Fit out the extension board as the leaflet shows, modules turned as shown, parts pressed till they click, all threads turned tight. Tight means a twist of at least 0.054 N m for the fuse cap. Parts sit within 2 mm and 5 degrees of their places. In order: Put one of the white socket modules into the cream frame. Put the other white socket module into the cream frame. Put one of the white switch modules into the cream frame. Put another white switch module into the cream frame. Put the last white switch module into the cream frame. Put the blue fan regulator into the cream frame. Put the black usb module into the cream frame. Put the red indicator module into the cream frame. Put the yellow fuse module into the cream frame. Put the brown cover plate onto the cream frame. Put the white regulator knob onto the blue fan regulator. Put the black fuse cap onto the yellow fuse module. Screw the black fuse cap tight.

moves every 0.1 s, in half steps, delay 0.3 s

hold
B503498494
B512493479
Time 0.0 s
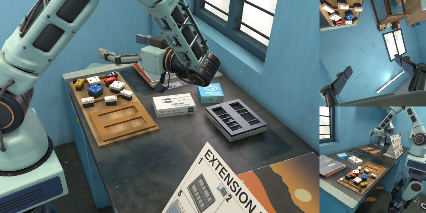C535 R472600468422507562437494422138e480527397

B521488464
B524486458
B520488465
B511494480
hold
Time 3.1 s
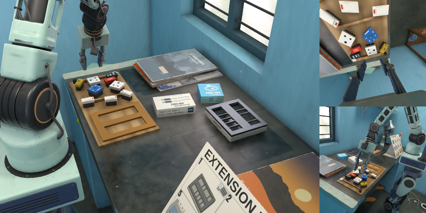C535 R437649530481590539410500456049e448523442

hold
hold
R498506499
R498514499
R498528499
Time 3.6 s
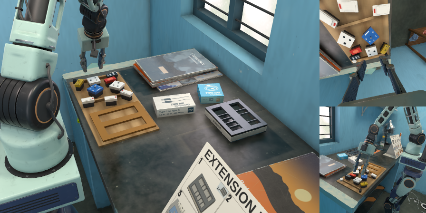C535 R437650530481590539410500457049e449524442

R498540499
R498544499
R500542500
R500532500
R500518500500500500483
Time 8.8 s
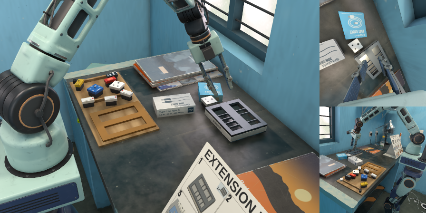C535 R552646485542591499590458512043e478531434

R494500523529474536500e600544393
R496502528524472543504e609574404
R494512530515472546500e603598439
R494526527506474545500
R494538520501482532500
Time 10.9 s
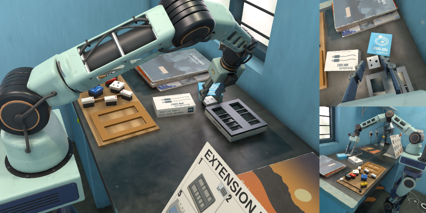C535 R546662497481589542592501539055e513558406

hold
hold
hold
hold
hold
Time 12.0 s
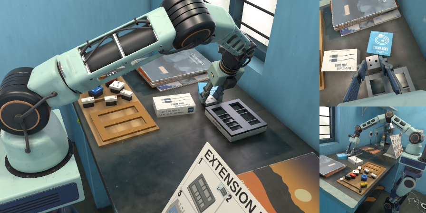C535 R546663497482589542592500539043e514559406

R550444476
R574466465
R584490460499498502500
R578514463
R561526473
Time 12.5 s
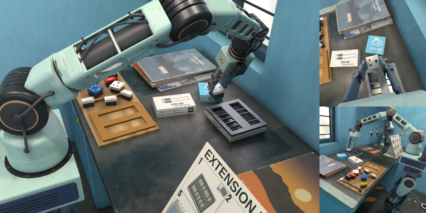C535 R556648492482589542592500539043e512556403

R533526486
R512520496
R501512498
hold
hold
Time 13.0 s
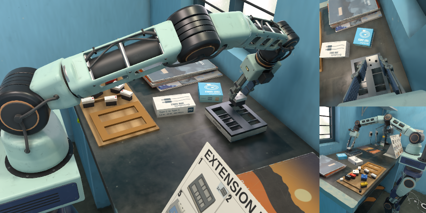C535 R569653486481589541592501540043e517566405

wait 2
R500500500501500498500
R502504501
R500508500
R499512502
R500510500
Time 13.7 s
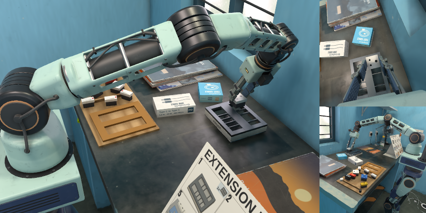C535 R569654486482589541592500540043e517567404

R500510500
R500512500
R500512500
R500512500
R500512500
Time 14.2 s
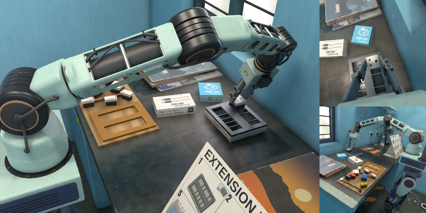C535 R569657486482589542592500540043e517568404

R500512500
R500510500
R500510500
R500512500
R500516500
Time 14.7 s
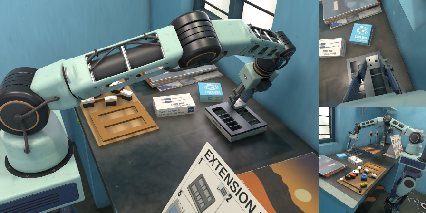C535 R569660486482589542592500540043e518570405

R500520500
R500524500
R500530500
R500534500
R502504501500500500500
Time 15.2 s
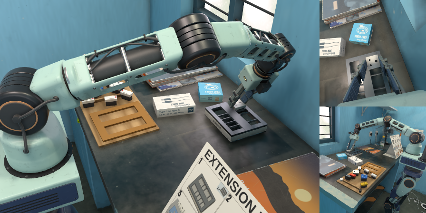C535 R569661486482589542592500540043e518571404

hold
hold
hold
hold
hold
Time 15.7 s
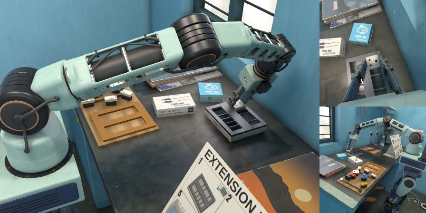C535 R569661486481589542592500540043e518570404

R500500500
hold
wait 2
R502500501500500500510
hold
R500502500
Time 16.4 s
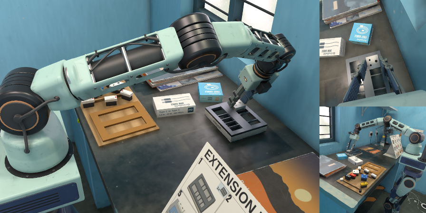C535 R569661486482589542592500540043e518570404

hold
R500498500
R500492500
R500482500
R498468499498500499500
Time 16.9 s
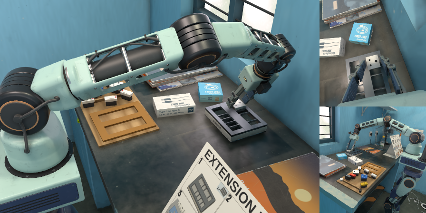C535 R570661486481589542592500540053e518570404

R497456501
R488456504500502500500
R476464508500506500500
R454478515500510500500
R430490523499516502500
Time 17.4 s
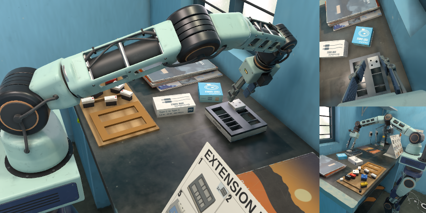C535 R568652486482589542592500539053e516564403

R400498532499522502500
R377498536500526500500
R361498542500528500500
R356498543499530502500
R355500545497532501500
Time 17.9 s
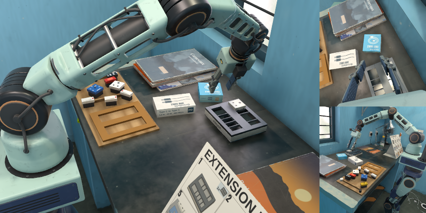C535 R550650492488589544597500526053e510550401

R353500544497532501500
R352500546499530502500
R358500545499530502500
R372498540499528502500e392466568
R389498537499524502500e401478555
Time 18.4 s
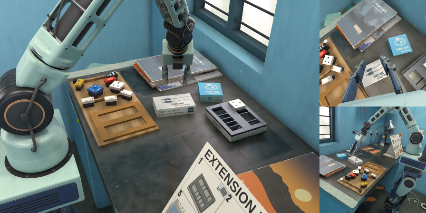C535 R511649504502590544600499496053e488528413

R396500534499522502500e399486551
R396500534497522501500e394490547
R393498535497522501500e395496543
R408502530499520502500
R424506524499518502500
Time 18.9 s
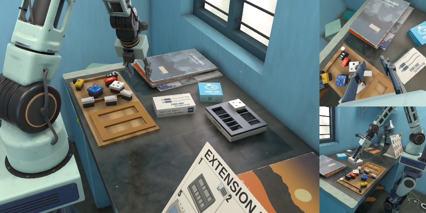C535 R479649515512590542596500473053e459519430

R448514516500512500500
R470522509500506500500
R488524504
R496518502
R498510499
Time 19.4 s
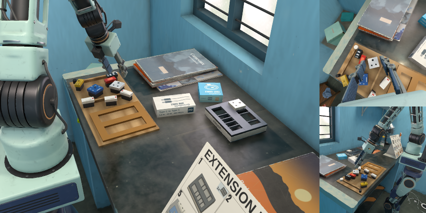C535 R460651521518590539591500458053e436520439

hold
hold
hold
R502502501500500500497
R503508499
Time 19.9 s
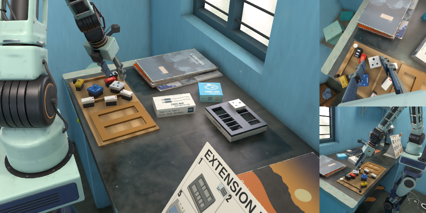C535 R459654521518590539591500458053e434522442

R503518499
R501526498
R501528498
R500528500
R500522500
R500514500500500500482
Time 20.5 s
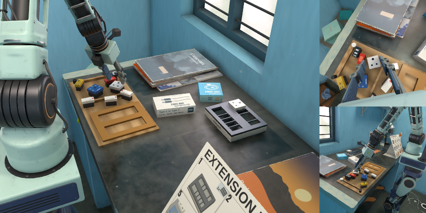C535 R459659521518590539591500458050e433524445

hold
hold
hold
hold
hold
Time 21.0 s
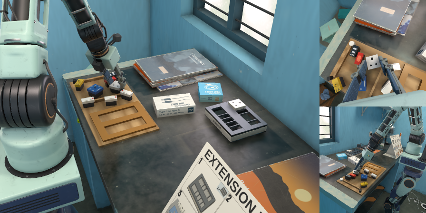C535 R459663521518590539591500458044e432526448

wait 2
R500490500
R500480500
R500462500
R500446500
R507436497
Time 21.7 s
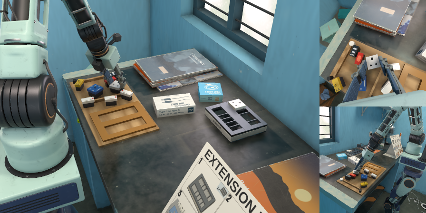C535 R459662521518590539591500458043e432526447

R517440492500502500500
R536458486500506500500
R557478476500512500500
R586490464500516500500
R608498454500520500500
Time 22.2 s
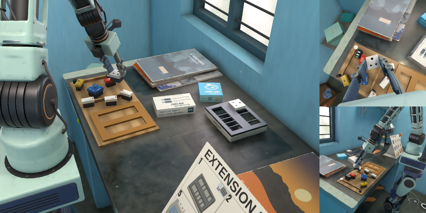C535 R461648520518590539590500457043e436518437

R622500447500522500500
R630500445500524500500
R633500444500524500500
R634500443498524499500
R635500441499524497500
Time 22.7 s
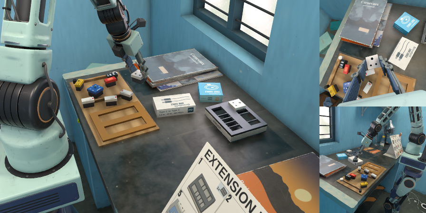C535 R489645508524590535581501442043e449516430

R632500442501524498500
R631502443500526500500
R636500444498526499500
R634500443499524497500
R631500443501524498500
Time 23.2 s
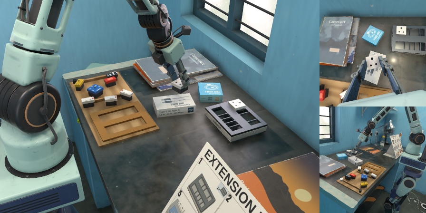C535 R521645494531590529568501427043e462518426

R626500444501524498500
R615502449501522498500
R595510458499518497500
R573520469499512497500
R545530482499508497500
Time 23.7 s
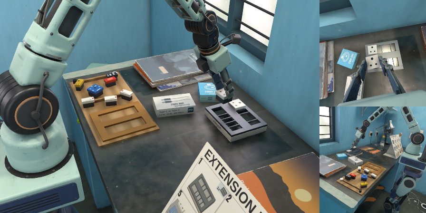C535 R557646478536591521549501413043e479525423

R523536491
R507532497500502500500
R502520501
R500510500
hold
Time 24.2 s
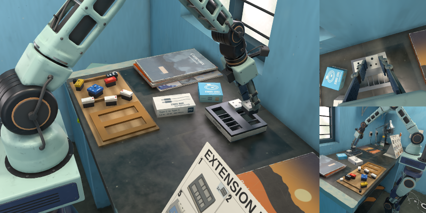C535 R574653471539590517539500408043e489534424

R498500499
hold
hold
R499502502
R496504502
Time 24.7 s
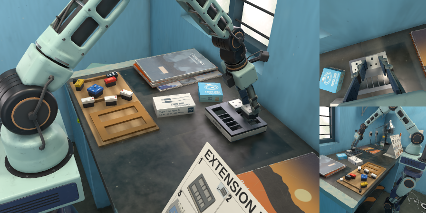C535 R574655471539590517539500408043e490535424

R496508502
R499510502
R500510500
R500510500
R500512500
R500512500
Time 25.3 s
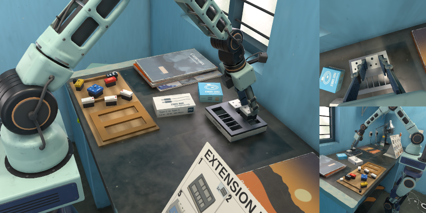C535 R574656471539590517539500408043e490535425

R500512500
R500510500
R500510500
R500510500
R500512500
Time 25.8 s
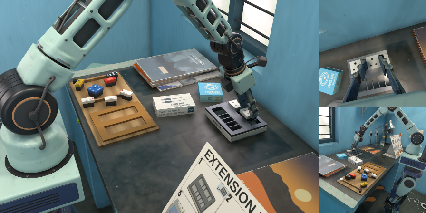C535 R574659471539591517539500408043e491537426

R500512500
R500516500
R500520500
R500524500
R500530500
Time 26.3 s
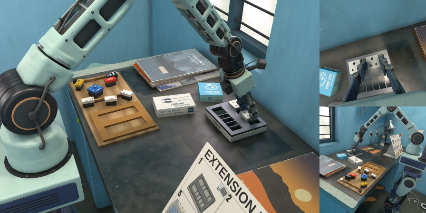C535 R574661471540590517539500408043e492538427

R503502502500500500500
R502502501
R502502501500500500500
hold
hold
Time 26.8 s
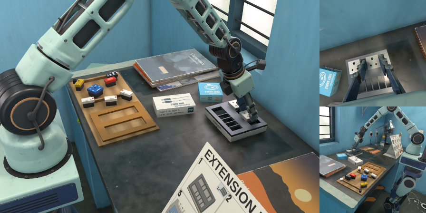C535 R574662471540590517539500408043e492538427

hold
R502504501500500500510
hold
R500502500
hold
hold
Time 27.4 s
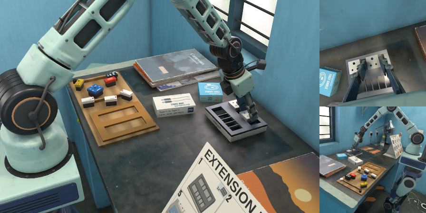C535 R574662471539590517539500408052e492538427

R500494500
R500484500
R500468500
R497454501
R492452502
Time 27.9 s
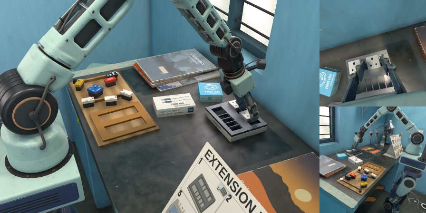C535 R574661471540590517539500408053e491538427

R481458504
R458474508499502502500
R432488512499502502496
R404498518
R385500522499502502495
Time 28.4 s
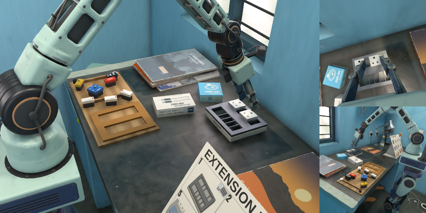C535 R571650472540590517539500408053e487532424

R368500525499504502500
R360500527499504502500
R360500527499504502500
R361500525499504502496
R358500526
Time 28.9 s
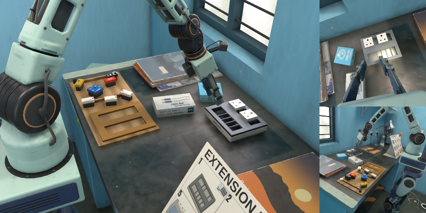C535 R541649477539591516537500407047e468523430

R358500526498504503500
R357500527
R360500530499502502496
R356500529499502502500
R355502526499504502500
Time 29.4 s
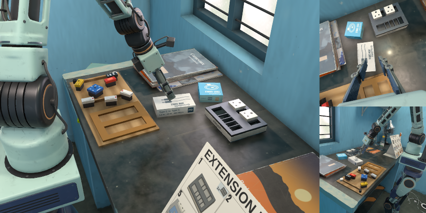C535 R503649484539591514534501406043e439517435

R360502527499504502500
R357500527499502502496e436506484
R365500526499502502500e445506485
R375502522498502503500e449510490
R396504520499502504500
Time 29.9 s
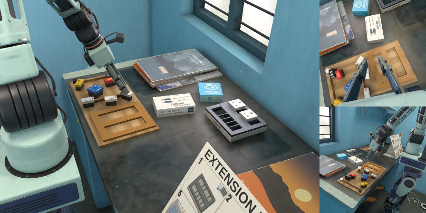C535 R461649492539591513531500405035e411518431

R422508516
R451518508e483512508
R473526504e496512517
R489524502e501510517
R496518502e498508513
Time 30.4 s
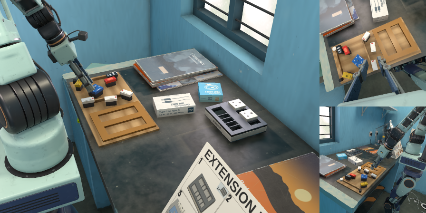C535 R437650497538592512529500404035e401521430

R499510502500500500500e500506507
Re501502503
hold
hold
R499504497
